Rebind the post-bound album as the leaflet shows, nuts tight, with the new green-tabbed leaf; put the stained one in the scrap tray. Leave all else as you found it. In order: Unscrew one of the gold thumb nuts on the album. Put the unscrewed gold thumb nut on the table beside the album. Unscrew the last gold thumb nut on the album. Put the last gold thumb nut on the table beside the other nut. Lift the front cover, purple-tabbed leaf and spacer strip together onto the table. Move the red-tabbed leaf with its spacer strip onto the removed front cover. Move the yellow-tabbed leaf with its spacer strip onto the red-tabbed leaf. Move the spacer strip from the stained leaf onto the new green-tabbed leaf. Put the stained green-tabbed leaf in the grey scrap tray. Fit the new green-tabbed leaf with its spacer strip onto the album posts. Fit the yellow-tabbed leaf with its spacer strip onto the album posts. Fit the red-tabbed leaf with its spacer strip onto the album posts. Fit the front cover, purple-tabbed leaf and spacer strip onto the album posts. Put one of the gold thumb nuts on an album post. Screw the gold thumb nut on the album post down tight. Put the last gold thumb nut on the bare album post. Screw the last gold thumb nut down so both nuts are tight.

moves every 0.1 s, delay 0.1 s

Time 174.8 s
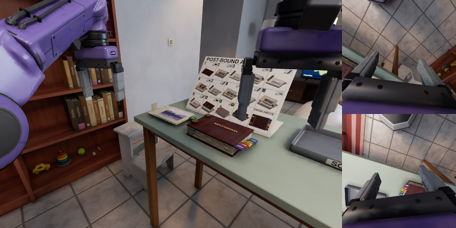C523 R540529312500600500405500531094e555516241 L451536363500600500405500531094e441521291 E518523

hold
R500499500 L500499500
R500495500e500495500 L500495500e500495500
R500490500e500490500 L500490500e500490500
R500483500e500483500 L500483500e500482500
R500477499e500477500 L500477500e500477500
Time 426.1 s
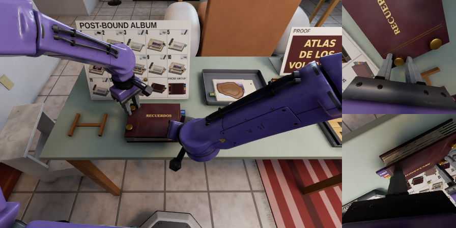C553 R501623328478576561405468505000e566518281 L461625350500600500445500417033e434518290 E504553

L500500501500437500500
L500500501500454500500
L500500501500472500500
hold
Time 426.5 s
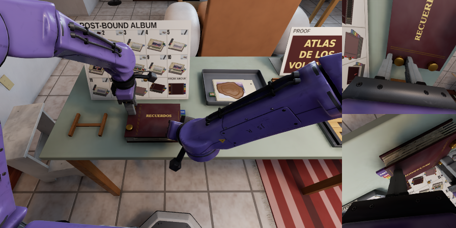C553 R501623328478576561405468505000e566518281 L461624350500600500506500400033e444516288 E504553

hold
L500500500500499500480
hold
hold
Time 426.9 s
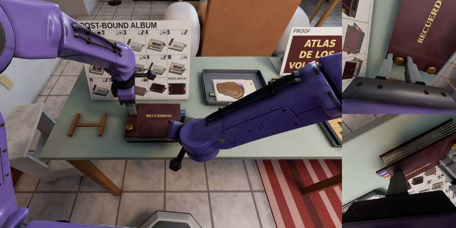C553 R501623328478576561405468505000e567518281 L461625350500600500514500401023e446516287 E504553

hold
L500500500500501500500
L500500500500508500500
L500501500500518500500
L500501500500537500500e480501505
L500501500500555500500
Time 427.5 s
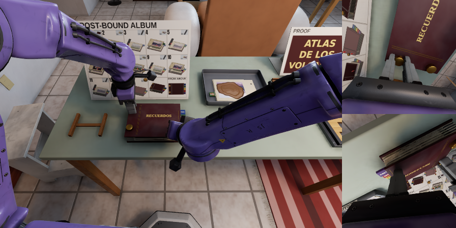C553 R501623328478576561405468505000e566518281 L461625350500600500508500400023e445516287 E504553

L500501500500568500500
L500501500500575500500e460507509
L500501500500577500500
L500501500500578500500
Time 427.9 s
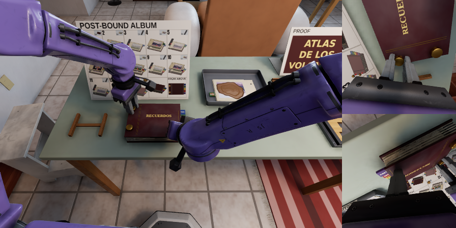C553 R501623328478576561405468505000e567518281 L461625350500600500449500414023e437517289 E504553

L500501500499578500500
L500501500499579500500e459518510
L500501500499579500500
L500501500499579500500
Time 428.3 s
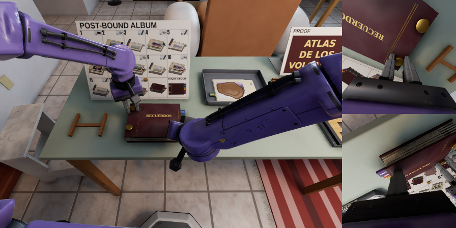C553 R501623328478576561405468505000e567518281 L461625350500600501403500477023e425521292 E504553

L500501500499578500500e463524510
L500501500499578500500
L500501500500578500500
L500500500500578500500
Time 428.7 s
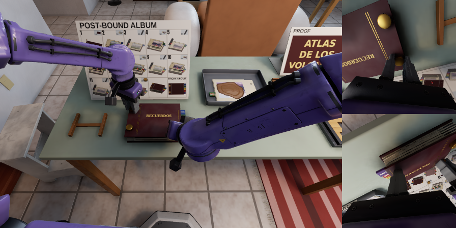C553 R501623328478576561405468505000e567518281 L461625350500600500417500556023e414527295 E504553

L500500500500578500500e473527507
L500500500500578500500
L500500500500579500500
L500500500500579500500e479528505
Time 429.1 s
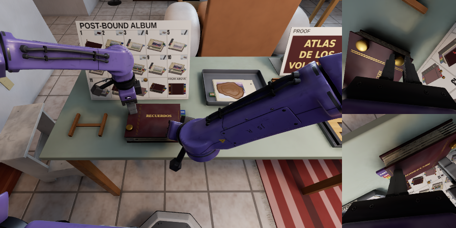C553 R501623328478576561405468505000e567518281 L461625350500600500483499599023e406535297 E504553

L500500500500579500500
L500500500500578500500
L500500500500578500500
L500500501500578500500e488524504
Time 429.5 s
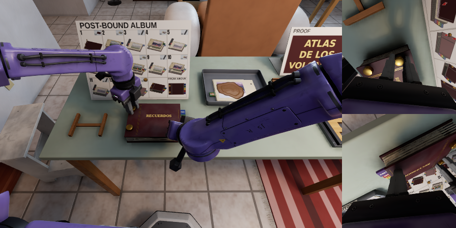C553 R501623328478576561405468505000e567518281 L461625350500600501560500580023e401542299 E504553

L500500501500579500500
L500500501500579500500
L500500501500579500500e491523503
L500500501500575501500
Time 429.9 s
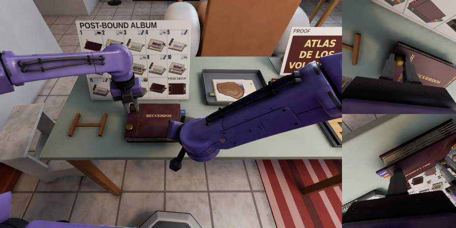C553 R501623328478576561405468505000e567518281 L461625350500600500599500511023e397549300 E504553

L500500501500556501500
hold
hold
L500500501500505500500
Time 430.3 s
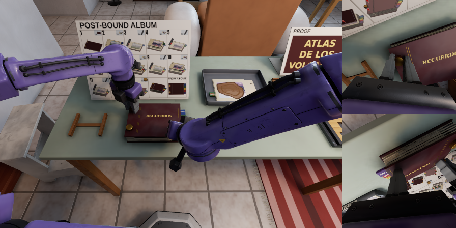C553 R501623328478576561405468505000e567518281 L461625350500600500586500448023e396554301 E504553

hold
hold
hold
L500500500500500500515
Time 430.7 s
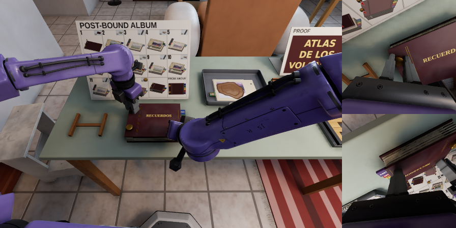C553 R501623329478576561405468505000e567518281 L461625350500600500583500444023e395554301 E504553

L500500500500500500510
hold
hold
L500500501500496500500
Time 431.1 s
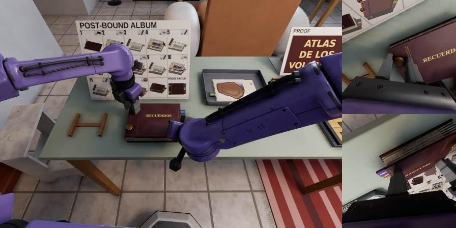C553 R501623328478576561405468505000e567518281 L461625350500600500583500444033e395554301 E504553

L500500501500477500500
L500500501500455500500e503490499
L500501500500437500500
L500501500500427500500
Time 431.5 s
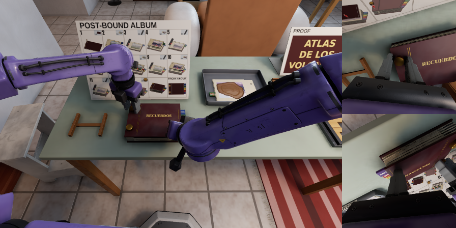C553 R501623328478576561405468505000e567518281 L461625350500600500594500467033e396553300 E504553

L500500500500423500500e508480497
L500500501500422500500
L500500501500421500500
L500500501500421500500e512478497
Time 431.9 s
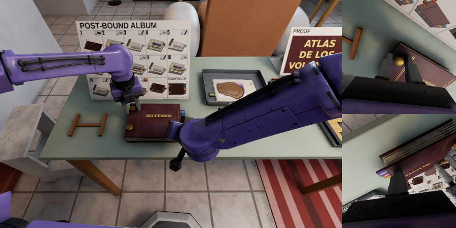C553 R501623328478576561405468505000e566518281 L461625350500600500590500543033e398548300 E504553

L500500501500421500500
L500500500500421500500
L500500500500422500500e517476495
L500500500500422500500
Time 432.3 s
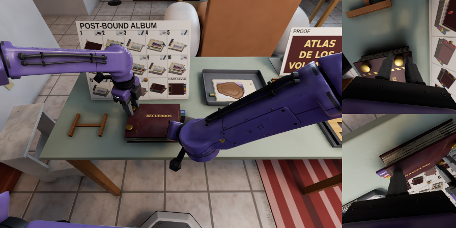C553 R501623328478576561405468505000e566518281 L461625350500600500530500595033e402541299 E504553

L500500501500422500500
L500500501500421500500e523475494
L500500501500421499500
L500500501500421499500
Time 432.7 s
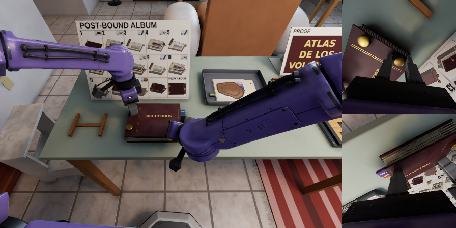C553 R501623328478576561405468505000e566518281 L461625350500600500451500587033e408533297 E504553

L499500501500421499500
L500500501500421500500e532477492
L500499501500421500500
L500500501500422500500
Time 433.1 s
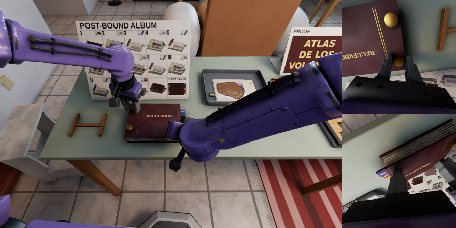C553 R501623329478576561405468505000e566518281 L461625350500600500403500524033e417525295 E504553

L500500501500422500500
L499500501500422500500e537485491
L499500501500421500500
L499499501500421500500
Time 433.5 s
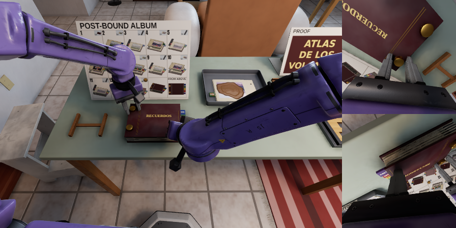C553 R501623328478576561405468505000e566518281 L461625350500600500416500446033e428520292 E504553

L500500501500421500500
L500500501500424500500e536494491
L500500501500437500500
L500500501500454500500
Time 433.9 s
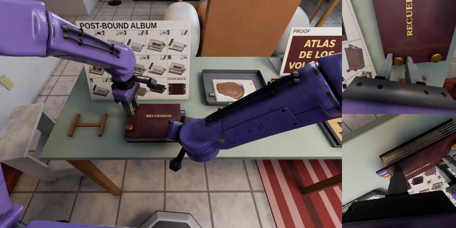C553 R501623328478576561405468505000e566518281 L461625350500600500481500402033e440517289 E504553

L500500501500473500500
hold
hold
L500500500500498500480
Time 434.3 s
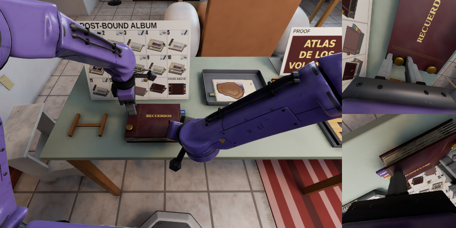C553 R501623328478576561405468505000e566518281 L461625350500600500513500401033e445516288 E504553

hold
hold
hold
L500500500500502500500
L500501500500508500500
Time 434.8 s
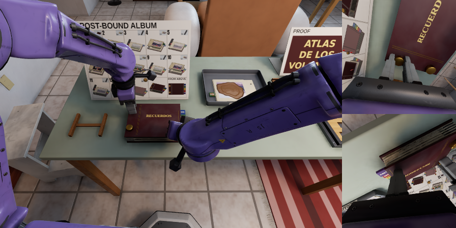C553 R501623328478576561405468505000e566518281 L461625350500600500514500401023e445516288 E504553

L500501500500518500500
L500501500500537500500
L500501500500554500500
L500501500500568500500e465505508
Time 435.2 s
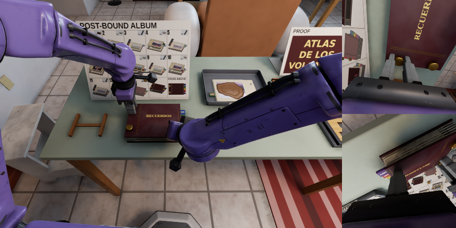C553 R501623328478576561405468505000e566518281 L461625350500600500493500400023e443517288 E504553

L500501500500574500500
L500501500500577499500
L500501500500578499500
L500501500499579499500e458516510
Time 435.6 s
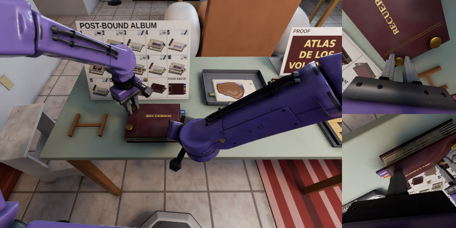C553 R501623328478576561405468505000e566518281 L461625350499600500426500432023e433518290 E504553

L500501500499579500500
L500501500500579500500e459521510
L500501500500579500500
L500501500500579500500
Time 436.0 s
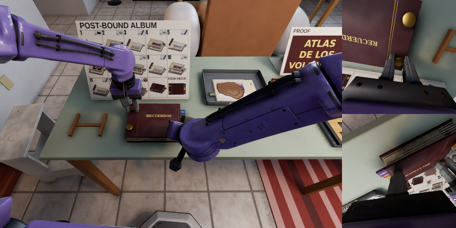C553 R501623328478576561405468505000e567518281 L461625350500600500400500508023e422522293 E504553

L500501500499578500500e466526509
L500501500499578500500
L500501500499578500500
L500501500500579500500e473528507
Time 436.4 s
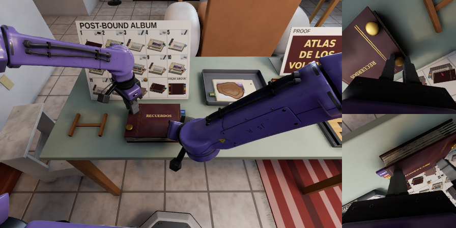C553 R501623328478576561405468505000e567518281 L461625350500600500437500578023e412529296 E504553

L500501500500579500500
L500500500500579500500
L500500500500579500500e480527505
L500500500500579500500
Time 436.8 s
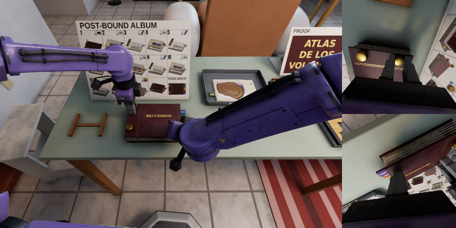C553 R501623328478576561405468505000e567518281 L461625350500600500513500599023e404537298 E504553

L500501500500579500500
L500501500500579500500e486525504
L500501500500579500500
L500500500500579500500
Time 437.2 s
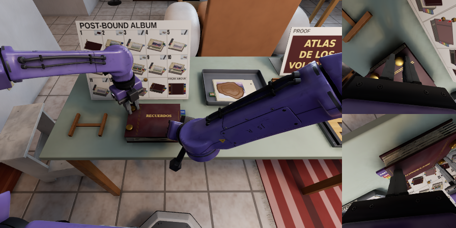C553 R501623328478576561405468505000e567518281 L461625350500600500581500558022e400544299 E504553

L500500500500579500500e490523503
L500500501500579500500
L500500501499575500500
L500500501499556500500
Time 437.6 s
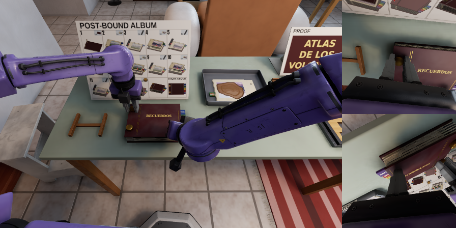C553 R501623328478576561405468505000e567518281 L461625350500600500598500481022e396551300 E504553

L500500501500534500500
L500500501500516500500
hold
hold
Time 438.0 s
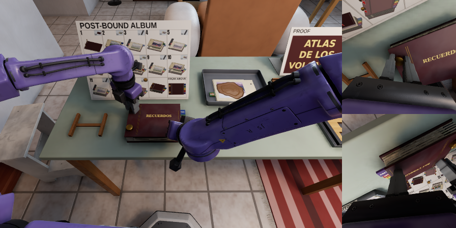C553 R501623328478576561405468505000e567518281 L461625350500600500584500446022e395554301 E504553

hold
L500500500500523500500e496509500
L500500500500541500500
L500500500500542500500
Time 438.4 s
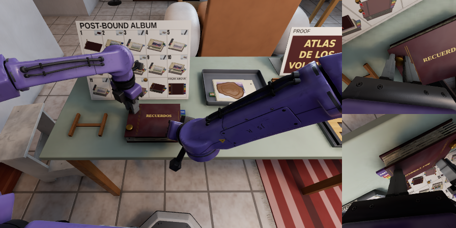C553 R501623328478576561405468505000e566518281 L461625350500600500579500438022e395555301 E504553

hold
hold
hold
hold
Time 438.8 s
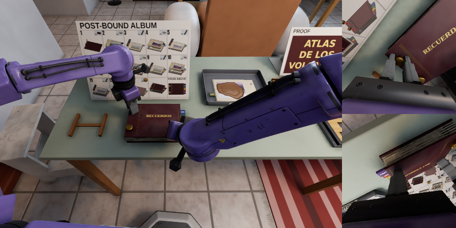C553 R501623328478576561405468505000e567518281 L461625350500600500557500418022e394558301 E504553

hold
L500500501500501500514
L500500501500501500511
hold
